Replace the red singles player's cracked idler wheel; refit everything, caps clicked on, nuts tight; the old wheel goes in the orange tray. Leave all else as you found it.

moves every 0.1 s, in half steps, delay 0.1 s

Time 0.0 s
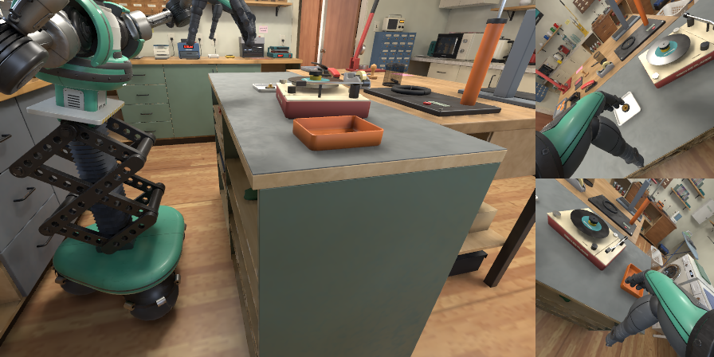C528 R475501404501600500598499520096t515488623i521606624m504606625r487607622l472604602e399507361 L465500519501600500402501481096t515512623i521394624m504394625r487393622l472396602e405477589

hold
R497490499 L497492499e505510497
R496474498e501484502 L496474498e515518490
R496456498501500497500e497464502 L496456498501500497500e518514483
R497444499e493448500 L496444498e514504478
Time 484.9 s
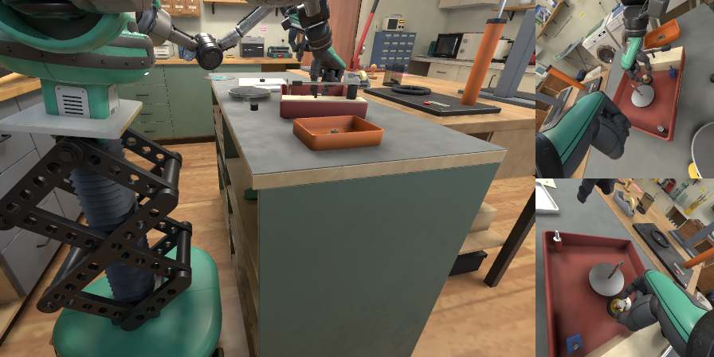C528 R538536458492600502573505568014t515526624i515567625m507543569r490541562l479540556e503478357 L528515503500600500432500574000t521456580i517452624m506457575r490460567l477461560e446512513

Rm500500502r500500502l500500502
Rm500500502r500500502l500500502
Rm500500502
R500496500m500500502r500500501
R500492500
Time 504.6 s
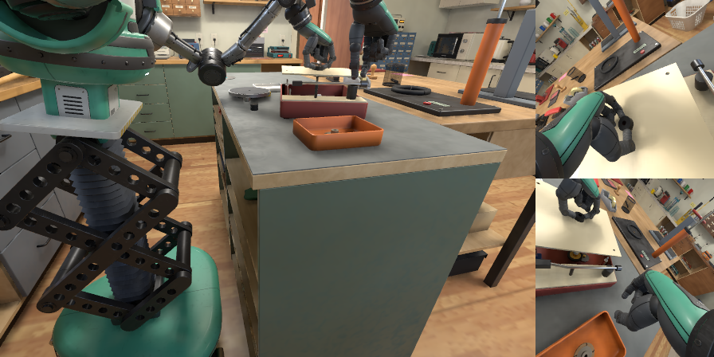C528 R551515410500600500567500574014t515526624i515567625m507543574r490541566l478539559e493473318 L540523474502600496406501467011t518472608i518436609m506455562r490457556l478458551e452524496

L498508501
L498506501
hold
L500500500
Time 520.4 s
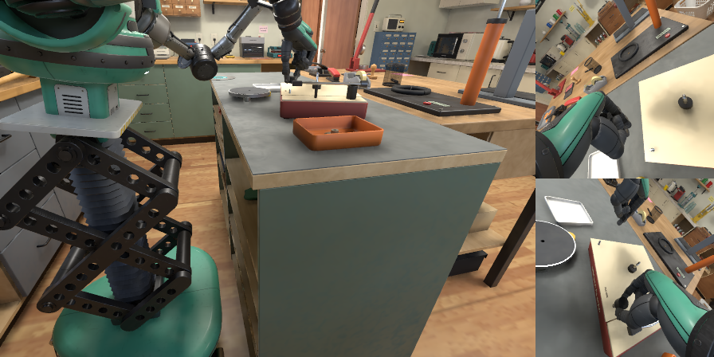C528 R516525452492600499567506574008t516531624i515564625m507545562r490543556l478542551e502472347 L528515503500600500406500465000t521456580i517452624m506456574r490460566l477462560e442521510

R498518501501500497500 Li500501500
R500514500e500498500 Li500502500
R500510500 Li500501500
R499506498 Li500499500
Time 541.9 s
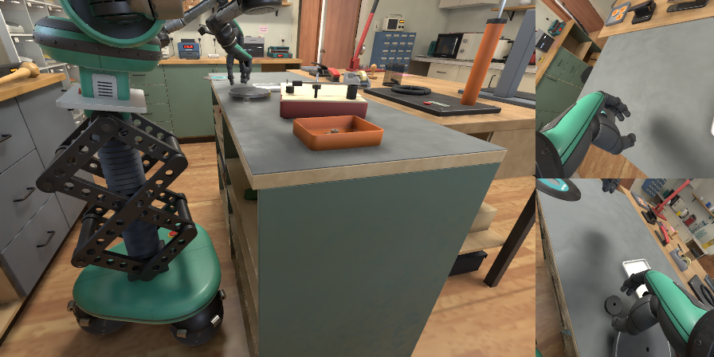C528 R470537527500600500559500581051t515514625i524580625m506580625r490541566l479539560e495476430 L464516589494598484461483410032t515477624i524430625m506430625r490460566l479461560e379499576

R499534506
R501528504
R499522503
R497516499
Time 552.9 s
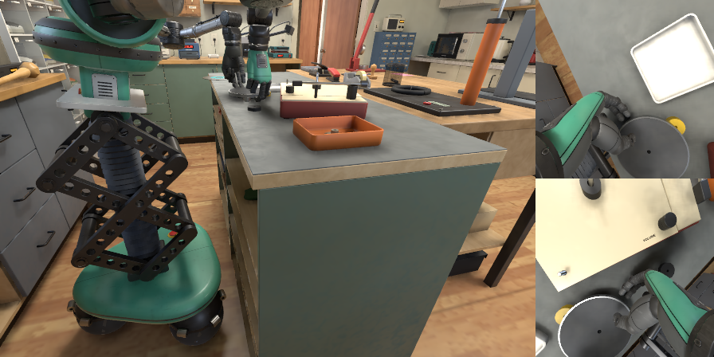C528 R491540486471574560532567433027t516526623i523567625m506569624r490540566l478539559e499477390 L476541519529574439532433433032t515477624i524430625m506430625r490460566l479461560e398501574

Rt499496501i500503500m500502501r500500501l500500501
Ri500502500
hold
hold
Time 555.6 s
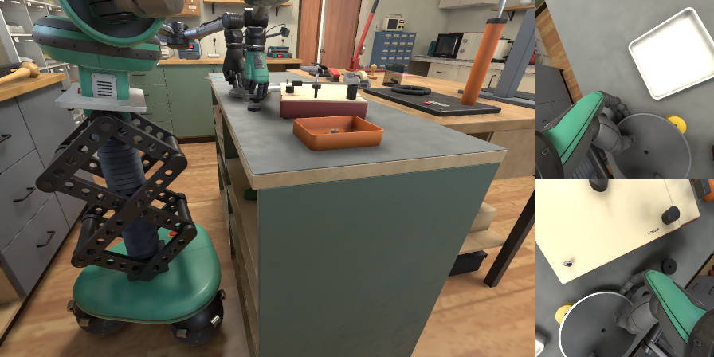C528 R489542489473579555534561429033t515523624i524570625m506571625r490540567l478539560e499474398 L477542516526579445534439429033t515477624i524429626m507428626r490460566l479461560e405501572

Lm500499501
Lm500500501
Rm501500500
hold
Li500501500m500499500
R501502502
Rt500502500i500501500m500498500 Lt500498500m500504499
R499500503t500504500m500501500 L501502497t500496500m500506499
Rm500501500 L502502496t500496500m500501499
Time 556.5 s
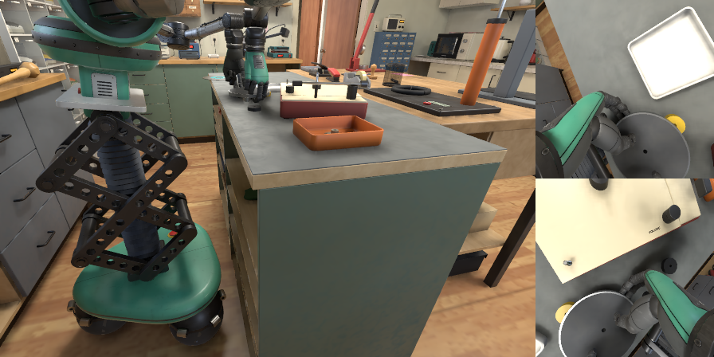C528 R489542489473579555534561429032t515523624i524571625m506570625r490540567l478539560e499475398 L477542516526579445534439429032t515477624i524429626m507430626r490460566l479461560e405501572

Rt500503500 L502500496t500496500
R499500503t500503500 Lt500496500
Rt500503500
Rt500503500 Lt499497500
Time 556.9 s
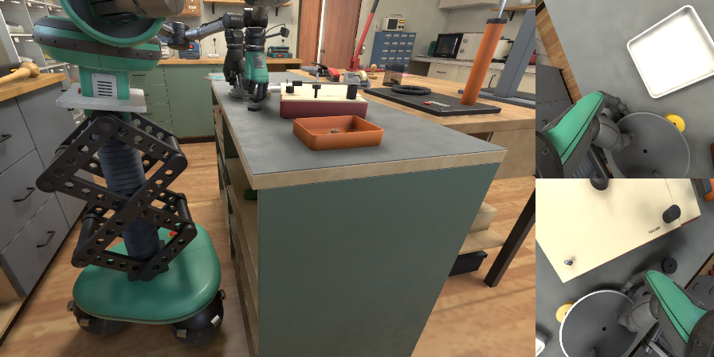C528 R489542490473579555534561429029t515528624i524572625m506572625r490540567l478539560e499474398 L477542515526579444534439429026t516471624i524430626m507431625r490460566l479461560e405501571

Rt500503500 L500498500t499497500
R500498500 L500496500t500499500i500502500m500501500
R500494500t500502500 L500494500t501493498i499506499m500505499r500500498l500500498
R498490501t500502500 L500490500t502488496i499510498m499508497r500500497
R498488501m500499500 L500488500t502486495i499510497m499509496r500500497l501500497
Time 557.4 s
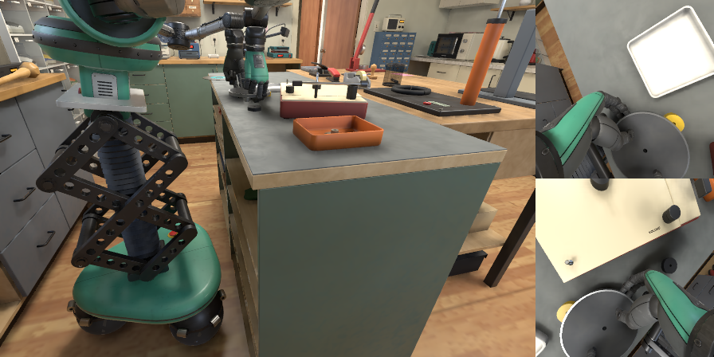C528 R489541490473579555534562429026t515532624i524573625m506573625r490540567l478539560e499474398 L477542515526579444534438429020t515467623i524431626m506432625r490460565l478461558e405501571

R500488500t500502501i500499500m500499500 L499488498t501487496i499510497m499509497r500500497
R500488500i500499500 L499490498r500500497l501499497
Rt500503500 Li499508498r500500497
R500494500t500505499m500498499 L500496500r500500497l500500498
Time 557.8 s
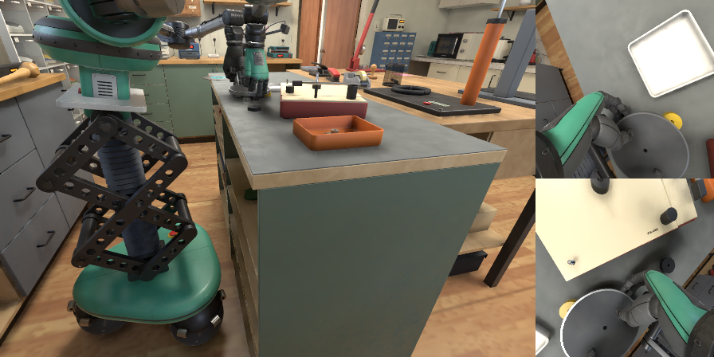C528 R489539490473579556534562429026t515534625i524575626m506575626r490540567l478539560e499474398 L477540515527578444534438429019t515466623i523432625m506433625r490460561l479460555e405500572

Lr500500497l500500498
Rt500499500
Rt500504498i499494499m500494498r500500499l501500499 Lr500499498l500499498
Rt501511496i499491498m500491497r500500497l501500497
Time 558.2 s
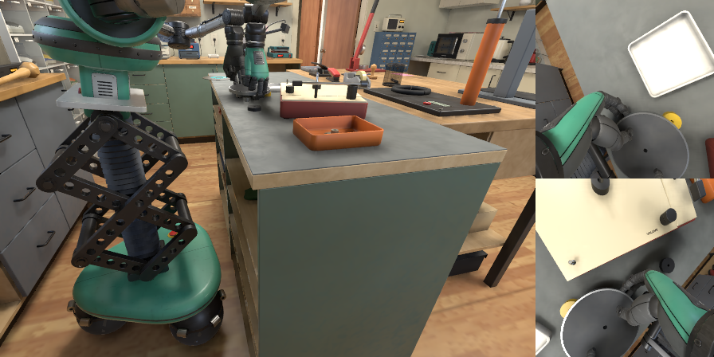C528 R489539490473579556534562429024t515536624i524575626m506575626r490540567l478539560e499474398 L477539515527578444534438429018t515466623i523432625m506433625r490460558l479460553e405500572

Rt502515495i499489498m500489497
Rr500500497l501500497 Lr499499499l500499499
R497498499499500498500m499490497r500500497l501500497
Rt501512496r500500497
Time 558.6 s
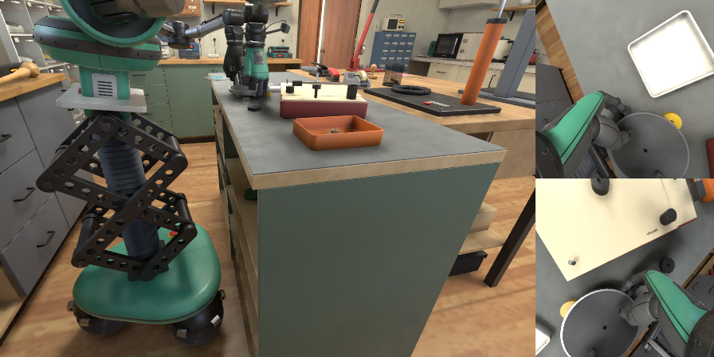C528 R489539490473578556534562429020t515539623i524574626m507574626r490540563l479539557e499474398 L477540515527578444534438429019t515466623i523432625m506433625r490459557l478459552e405500572

Rr500500497l500500498 Lm500508497r500499499
R500498500t501511496r500500497l500500498
R500490500 L499490498
R500480500r500501497l500501498 L499480498
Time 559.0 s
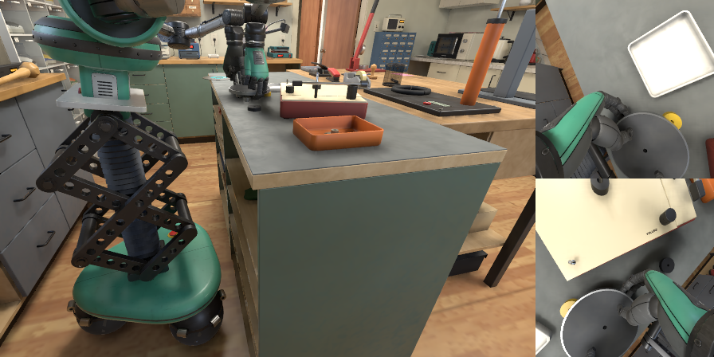C528 R489539490473578556534562429019t515539623i524573626m506574626r490540559l479539554e499473398 L477540515527578444534438429019t515466623i523432625m506433625r490458556l478458551e405500572

R498468501 L499468498
R498460501 L501458497
R498452501 L501450497
R498446501r499501499l500501499 L502446496e516468501
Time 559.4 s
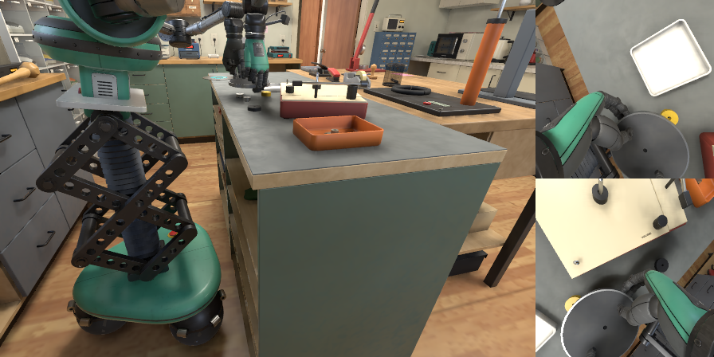C528 R489532490473579556534562429019t515539623i524574626m506574626r490541557l479540552e499471397 L477533515527578444534438429018t515466623i523432625m506433625r490458556l478458551e406498572

R503442501 L505442494e517450503
R511440498 L512440492e521440503
R524446489r500502499l500501500 L524446486e532440493
R536458482 L536456478t502490497i499510498m500509496r500499499e543452485
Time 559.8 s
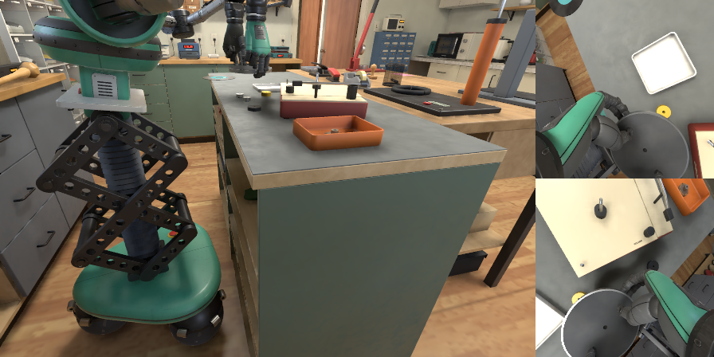C528 R490521489473579556534562429019t515539623i524574626m506574626r490542556l478541551e498467396 L479521515527578444534438429018t515465623i524431625m506432625r490458556l478458551e409490572

R547470477500498500500 L549470472e547454477
R552488474 L555486470503498501500e551466472
R557494473 L557492471502498499500e553478468
R556500472 L556500469
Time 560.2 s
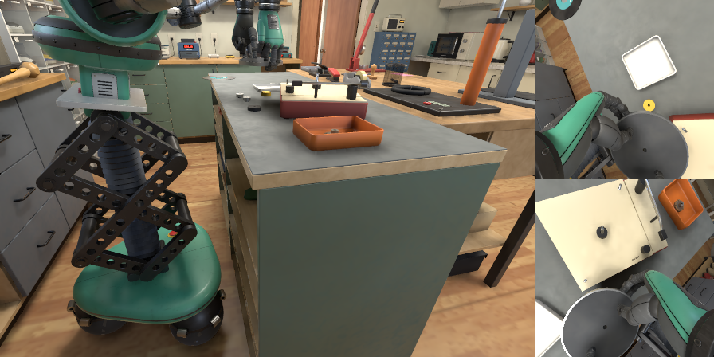C528 R500515484473578556534562430019t515540623i524574626m506574626r490543556l478542551e497466392 L489516509527579444535438429018t515465623i524431625m507432625r490457556l478458551e418480568

R556500472 L556500469
R556498472499498498500e496498483 L556498469502498499500
R556500472 L556498469
R556498472 L556498469
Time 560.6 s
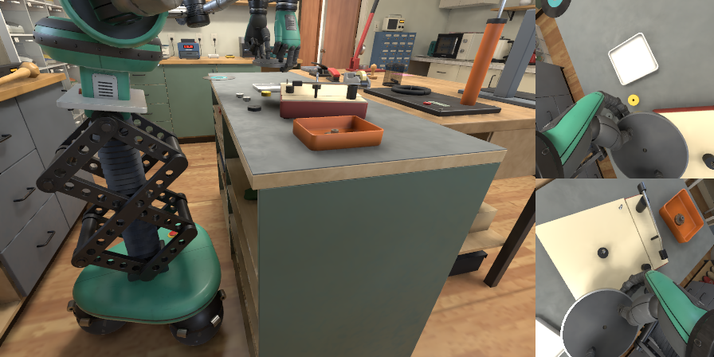C528 R512516478472578556534562430019t515540623i524574626m506574626r490543556l478542551e497467387 L500516503527578444535438430018t515465623i524431625m507432625r490457556l478458551e428480561

R556500472 L556498469
R556500472 L556498469
R556500472499498498500 L556498469502498499500
R556500472 L555498470
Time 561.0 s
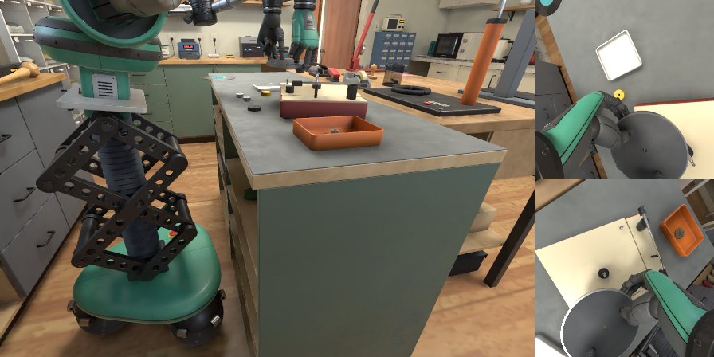C528 R524515473472578556535562430019t515539623i524574626m506574626r490543556l478542551e496468385 L512516497527578444535438430018t515465623i524432625m507432625r490457556l478458551e437479552

R556500472 L555500470
R556500472 L555500470
R551498472498498497500 L553498471
R548498475e502496506 L548498475502498499500
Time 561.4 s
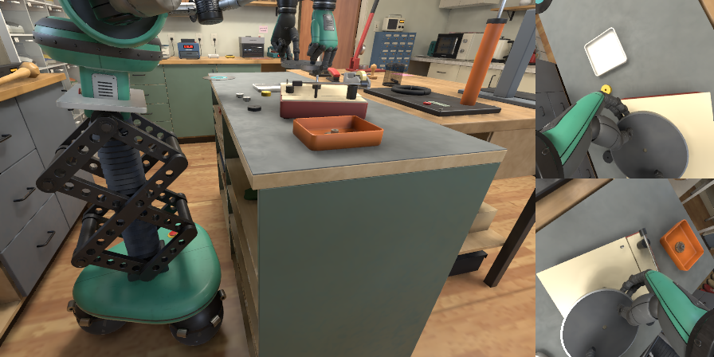C528 R536516467471578556535563430019t515539623i524574626m506574626r490543556l478542551e496470384 L524516491528578444536438430018t515465623i524432625m507433625r490457556l478458551e445478541

R540498480t501510497i499489498e501494509 L539498479e523486448
R529500485e502494511 L529498485
R518498490e502498506 L519496492
R508504494e503504505 L508502494
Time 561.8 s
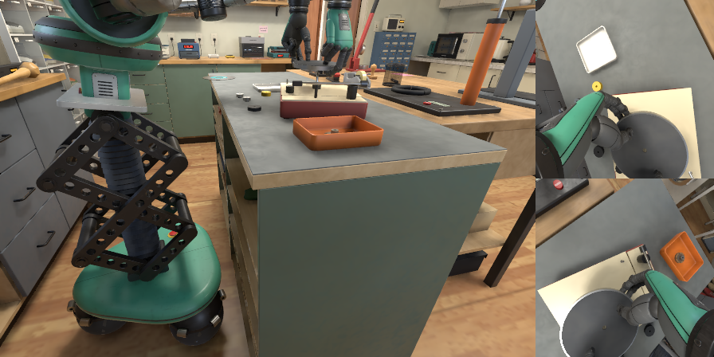C528 R544515463471578555536562431019t516539624i524573626m506573626r490543556l478542551e496469385 L532516487529578445536438431018t515465623i524432625m507433625r490457556l478458551e450475530

Re502502503
hold
hold
hold
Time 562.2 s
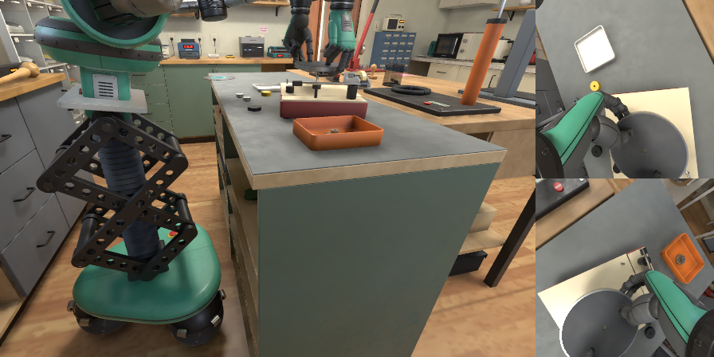C528 R545516462471578555536562431019t516539624i524573626m506573626r490543556l478542551e497469385 L532517487529578445536438431018t515465623i524432625m507433625r490457556l478458551e451476528

hold
hold
hold
R499504498496500498500 L499504498500500500500
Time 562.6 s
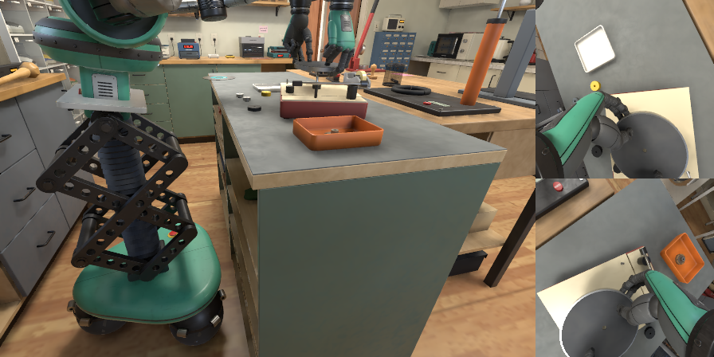C528 R545516462471578555536562431019t516539624i524573626m506573626r490543556l478542551e497469385 L532517487529578445536438430018t515465623i524432625m507433625r490457556l478458551e451476528

R498508497494500499500 L499510496
R498508497493500497500 L498514497497500499500
R499508498493500497500 L498512497497500499500
R498506501 L499510498
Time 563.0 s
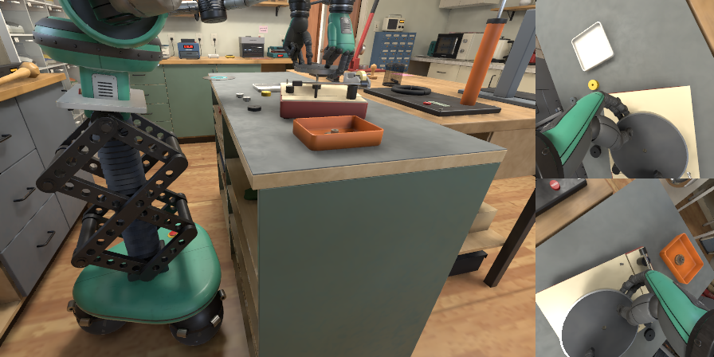C528 R545518462472580554536561429019t516539624i524573626m506573626r490543556l478542551e497470385 L532519486529577443536436432018t515466623i524432625m507433625r490457556l478458551e451477529

R498506501 L499506498500500500500
R497506499 L499506498
R497506499 L497506499
R498506501t500510496 L497506499
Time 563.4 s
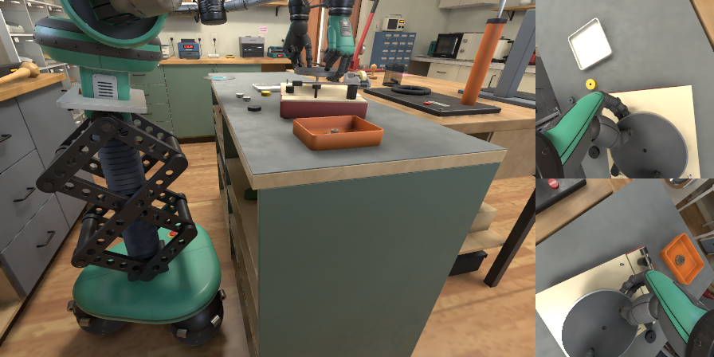C528 R545520461472580553536560429019t516539624i524573626m506573626r490543556l478542551e497470385 L532521486530576443535435432018t515465623i524432625m507433625r490457556l478458551e450478530

R498506501 L497504499
hold
hold
L500498500
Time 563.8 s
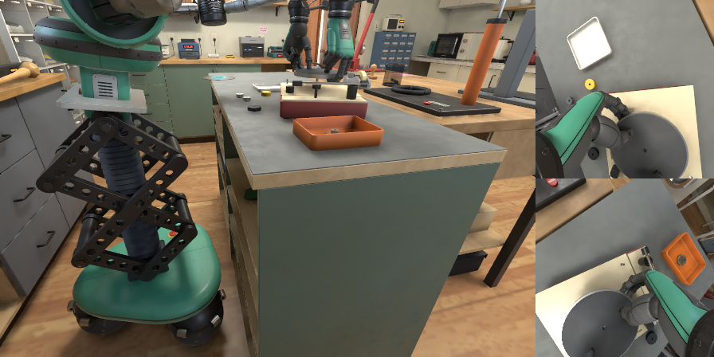C528 R545521462472580553536560429019t515538623i524573626m506573626r490543556l478542551e497471385 L532523486529576443535435432018t515465623i524432625m507433625r490457556l478458551e450479530

Lt503491497m499510496
hold
hold
R498502501 L499500498
R498506501 L499504498
